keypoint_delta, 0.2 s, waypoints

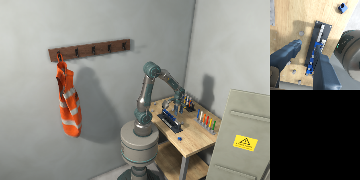R 384 1074 1465, 0 100 1, -90 0 -44, 42. Base. Camera 1218, 0 49 87, 100 0 0

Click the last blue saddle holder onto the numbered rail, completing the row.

R497499500501500500501500501 B472523500
